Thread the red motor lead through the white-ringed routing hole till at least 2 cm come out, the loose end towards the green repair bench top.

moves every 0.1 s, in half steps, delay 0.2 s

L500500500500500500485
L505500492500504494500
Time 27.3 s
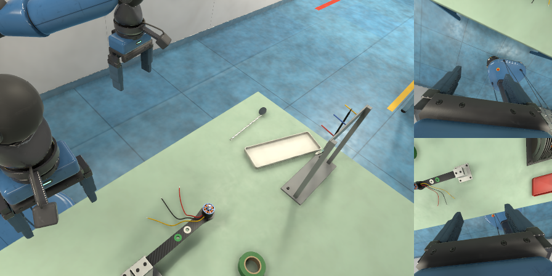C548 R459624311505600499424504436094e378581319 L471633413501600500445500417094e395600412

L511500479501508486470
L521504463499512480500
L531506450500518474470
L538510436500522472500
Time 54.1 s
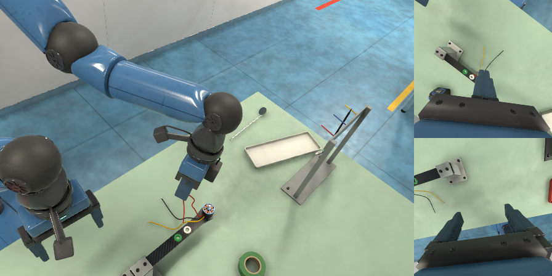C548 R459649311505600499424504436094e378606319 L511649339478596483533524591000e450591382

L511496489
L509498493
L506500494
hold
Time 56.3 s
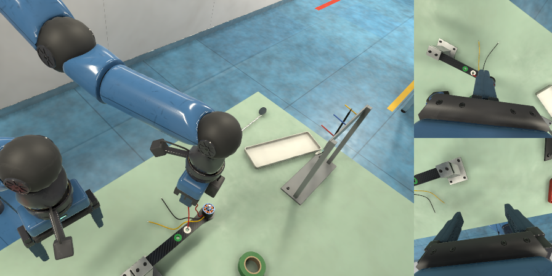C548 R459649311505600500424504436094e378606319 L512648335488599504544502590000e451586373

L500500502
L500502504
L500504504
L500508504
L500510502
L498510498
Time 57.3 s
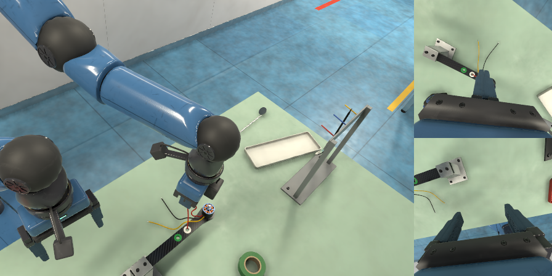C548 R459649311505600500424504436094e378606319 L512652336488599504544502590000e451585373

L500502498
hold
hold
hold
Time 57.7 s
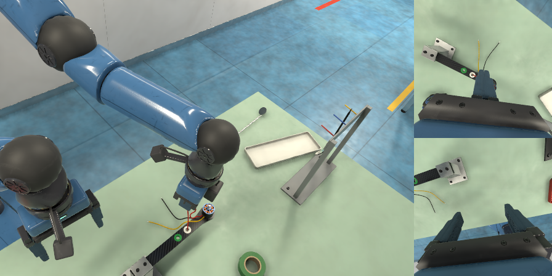C548 R459649311505600500424504436094e378606319 L512653335488599504544502590000e451585373

L498504498502500500500
L498508496502502498500
L498510494504504494500
L499512492507506492500
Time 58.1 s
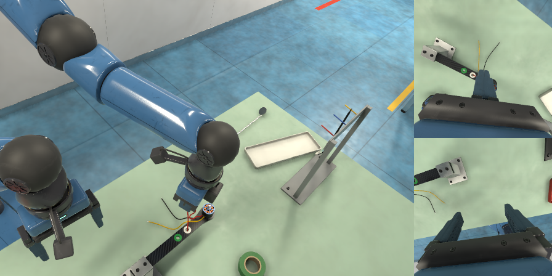C548 R459649311505600499424504436094e378606319 L512654335489599506545500589000e451584372

L499514490507506490500
L499514490507506490500
L499514490507506490500
L501514490507506488500
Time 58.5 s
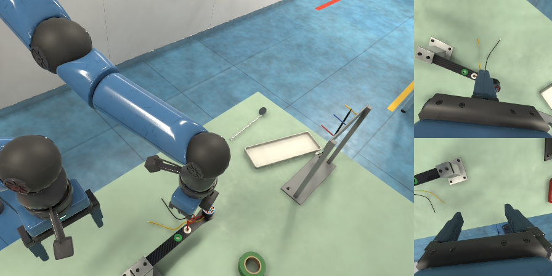C548 R459649311505600500424504436094e378606319 L512657333495599511548493587000e449585370

L503514490507506488500
L503514490507506490500
L503510492505506492500
L502508494504504494500
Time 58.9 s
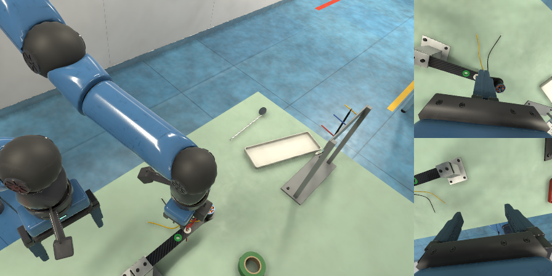C548 R459649311505600499424504436094e378606319 L512660330503599516551485584000e447585367

L500506498502502496500
hold
hold
hold
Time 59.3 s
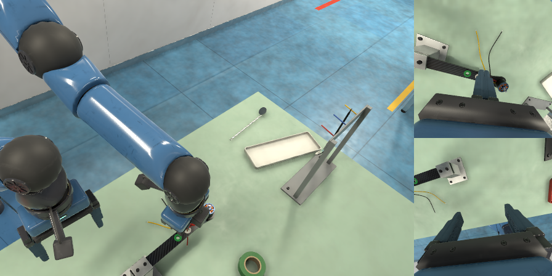C548 R459649311505600500424504436094e378606319 L513661330507598518553481583000e446585366

L500498500500500500526
hold
hold
hold
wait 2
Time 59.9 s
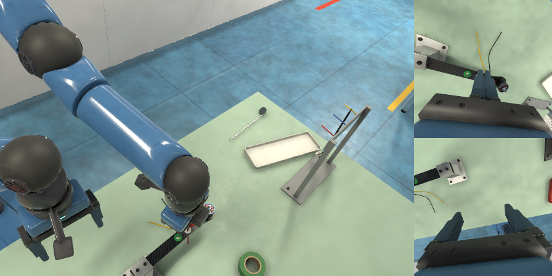C548 R459649311505600500424504436094e378606319 L513661330507598518553482583018e446585366

hold
hold
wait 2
L498484498500500500506
L496468494498500498540
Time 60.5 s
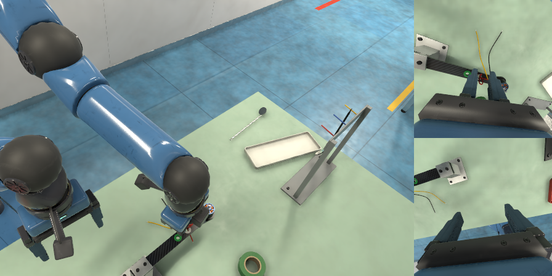C548 R459649311505600500424504436094e378606319 L513661330507598518553482583026e446585366

L496458494492502493540
L494452498487502491540
L492450503481502489540
L489448513477504484540
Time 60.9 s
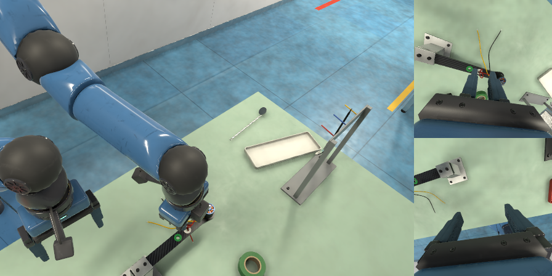C548 R459649311505600500424504436094e378606319 L512651328512599510553485584046e441593370

L486448523475506482540
L483450537473506482527
L483458545475504484500
L485470541483502487500
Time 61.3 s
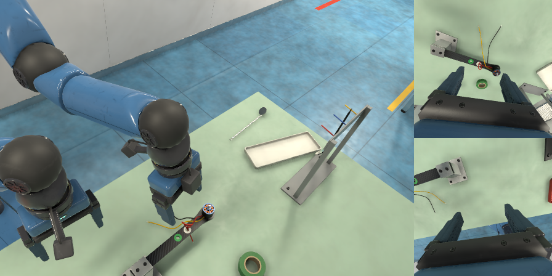C548 R459649311505600500424504436094e378606319 L508640335525596490555495584094e431607381

L488482531491502491500
L493492518494502498500
hold
L502500500500500500500
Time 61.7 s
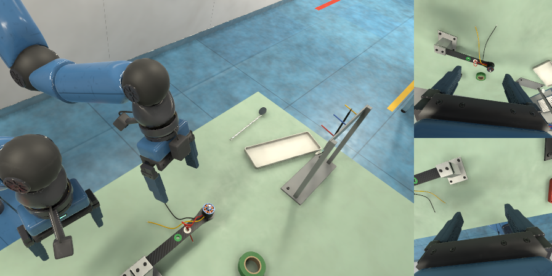C548 R459648312505600499424504436094e378606319 L506636340530594482556498583094e425613388

hold
hold
hold
hold
hold
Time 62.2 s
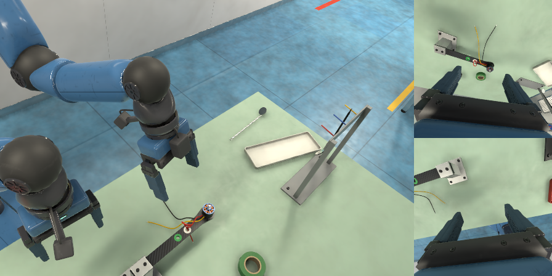C548 R459649311505600500424504436094e378606319 L506636340530594482556498583094e425613388

hold
hold
hold
hold
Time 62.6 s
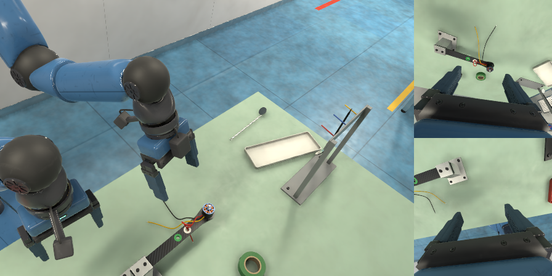C548 R459649311505600500424504436094e378606319 L506636340530594482556498583094e425613388

hold
hold
hold
hold
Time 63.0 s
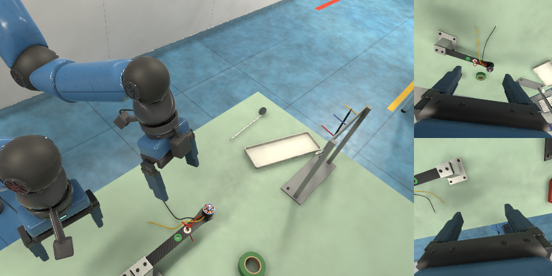C548 R459649311505600500424504436094e378606319 L506636340530594482556498583094e425613388

done
